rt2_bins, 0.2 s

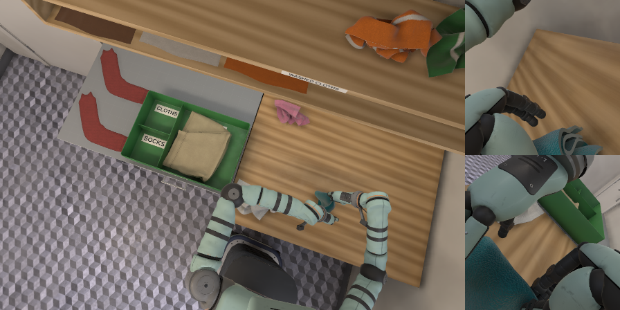R 557 -139 920, 0 -1 -100, 0 100 -1, 4, tips 13 25 105, 18 42 105, 5 43 106. L 479 -128 897, 23 0 -97, -1 100 0, 70, tips 12 2 104, 18 -81 106, 3 -81 105. Base. Camera 343 229 2073, 19 8 -98, 39 -92 0

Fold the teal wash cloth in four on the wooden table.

0 128 128 128 128 128 128 255 128 128 128 128 128 128 128 128 128 131 129 124 128 119 128 32 128 128 128 128 128 128 128 128 128 128 128 128
